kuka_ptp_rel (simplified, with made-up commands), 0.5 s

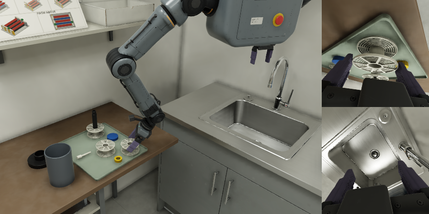R joints -45 120 9 129 -46 -6 141, 314 -380 371, 0 0 -100, 0 -100 0, 94. L joints 10 51 -86 86 6 -68 -32, 211 417 48, 20 54 -82, -94 35 0, 94. Torso joints 762. Base. Camera -923 739 888, 81 -34 -47, -37 -93 4

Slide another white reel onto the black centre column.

L: PTP_REL {A1 -0.02, A2 -0.43, A3 0.16, A4 -1.13, A5 -0.18, A6 0.65, A7 0.05}
L: GRIP(87.0)
